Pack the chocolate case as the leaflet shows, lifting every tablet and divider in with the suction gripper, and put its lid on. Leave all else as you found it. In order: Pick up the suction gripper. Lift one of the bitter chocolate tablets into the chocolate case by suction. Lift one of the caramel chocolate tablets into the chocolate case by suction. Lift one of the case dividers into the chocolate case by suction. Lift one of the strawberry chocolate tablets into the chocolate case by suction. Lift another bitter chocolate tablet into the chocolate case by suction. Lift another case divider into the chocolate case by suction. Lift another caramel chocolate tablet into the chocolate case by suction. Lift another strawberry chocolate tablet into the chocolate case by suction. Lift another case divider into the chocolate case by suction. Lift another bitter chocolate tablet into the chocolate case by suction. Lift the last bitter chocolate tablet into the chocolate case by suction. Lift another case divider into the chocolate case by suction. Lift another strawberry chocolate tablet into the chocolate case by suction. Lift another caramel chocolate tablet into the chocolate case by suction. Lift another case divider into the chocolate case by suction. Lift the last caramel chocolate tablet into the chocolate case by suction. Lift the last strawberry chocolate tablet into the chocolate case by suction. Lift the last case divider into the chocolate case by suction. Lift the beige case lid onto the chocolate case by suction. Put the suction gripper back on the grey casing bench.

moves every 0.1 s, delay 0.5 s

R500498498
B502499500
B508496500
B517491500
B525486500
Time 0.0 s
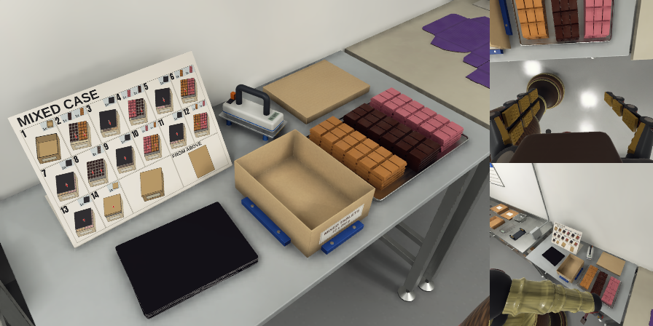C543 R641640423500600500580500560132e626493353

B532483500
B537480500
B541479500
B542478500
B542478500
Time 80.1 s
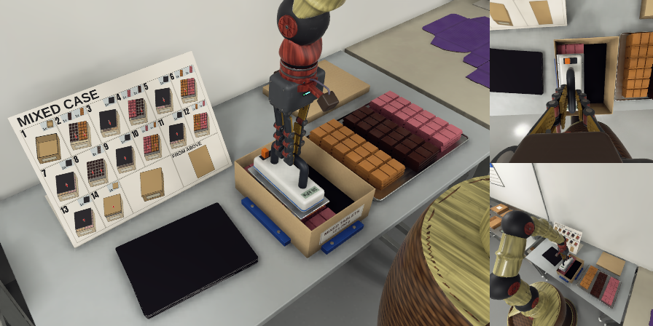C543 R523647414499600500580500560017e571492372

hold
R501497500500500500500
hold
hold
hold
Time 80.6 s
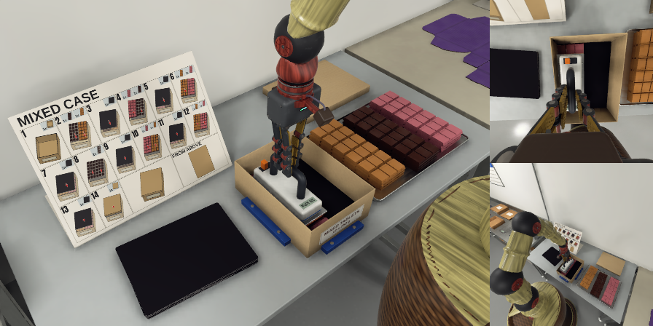C543 R523655415500600500580501560017e566497378

R502496500
hold
hold
hold
R501496499500500500515
R501499499
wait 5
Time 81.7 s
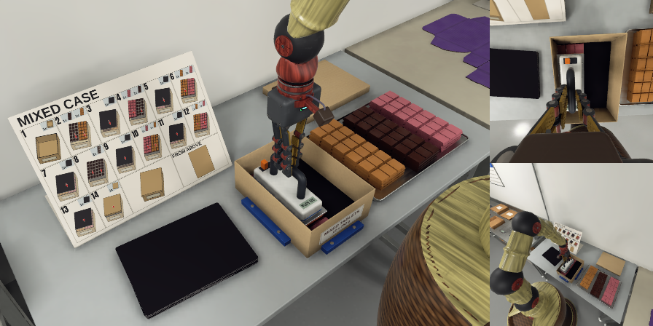C543 R523655415500600500580501560017e566497378

R496502508
R486507521
R477513532
R474517536
R479516532501500500500
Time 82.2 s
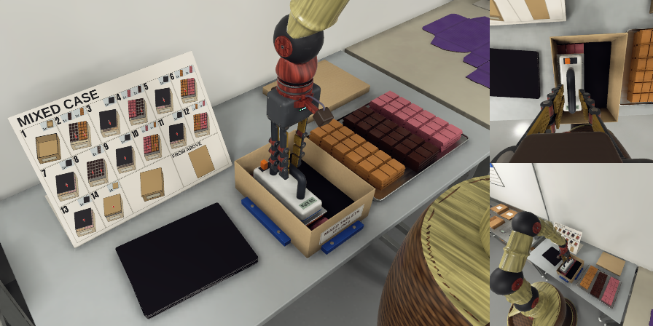C543 R523655415500600500580501560032e565497378

R487512524
R497506515
R504501508
R507499505
R508499505
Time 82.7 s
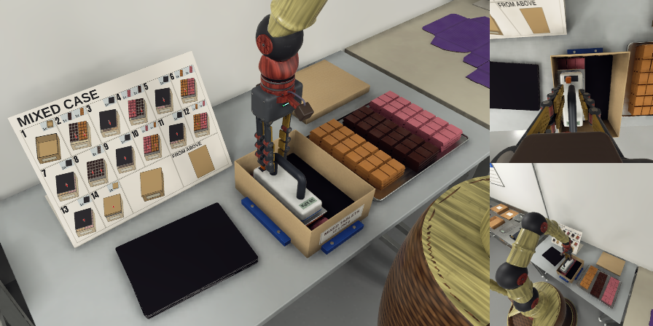C543 R515660426500600499580500560032e558504386

R505498502
R500497498
R498495490
R501492483
R510487474
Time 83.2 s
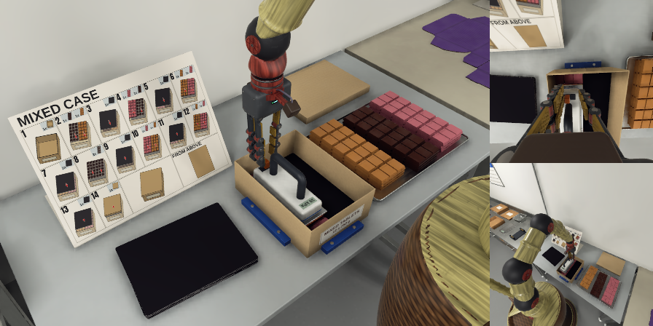C543 R513664434500600500580500560032e556509391

R521481466
R527480464
R526482467
R518488478
R508494490
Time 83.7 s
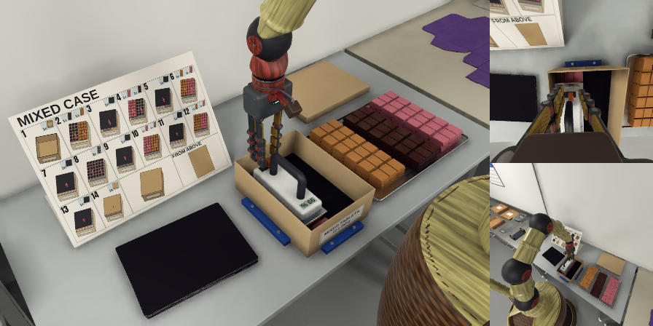C543 R513662430500600500580500560032e557505387

hold
hold
hold
R502498500500500500477
hold
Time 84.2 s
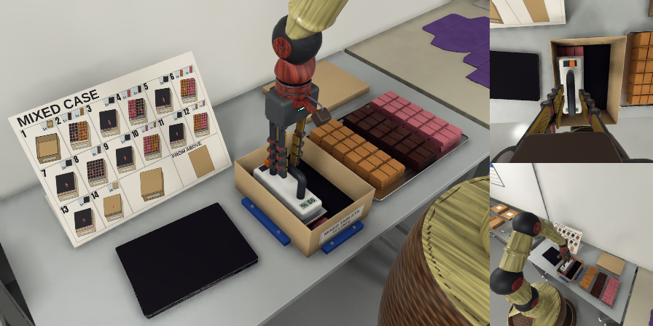C543 R523655415499600501580500560032e566497377

hold
hold
hold
hold
hold
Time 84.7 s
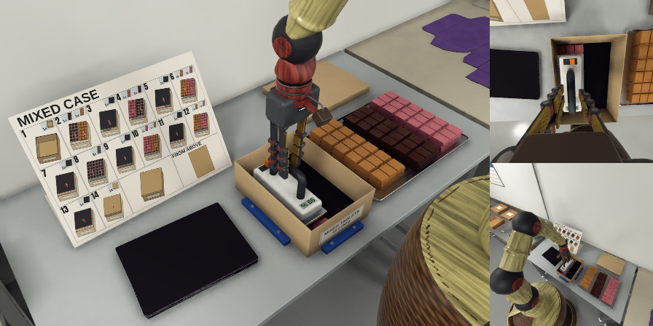C543 R523655415500600500580500560032e565497378

hold
hold
hold
R502496499
R502487499
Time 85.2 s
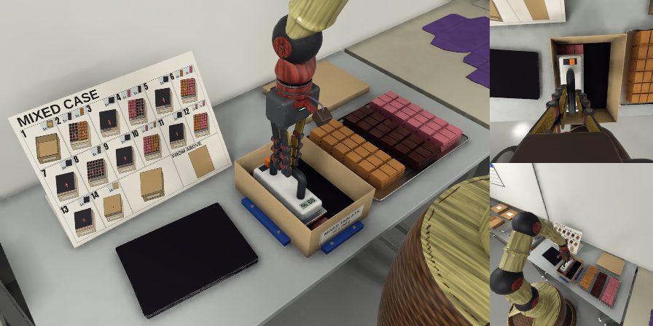C543 R523655415500600500580500560018e565497378

R502474501
R506459506
R513452513
R525458525
R534472536500499500500
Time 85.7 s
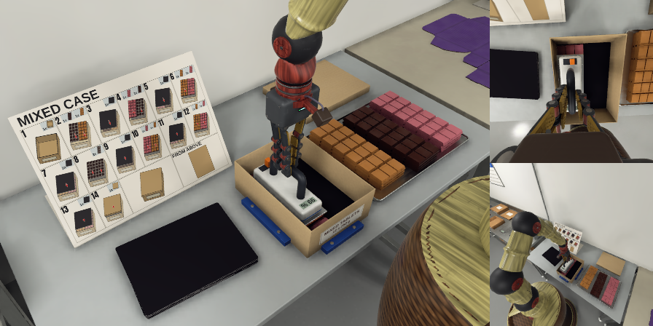C543 R523655415500600500580500560017e566496377

R540487542
R541494545500499500500
R542497544500499499500
R543497543501499499500
R544499541501499499500
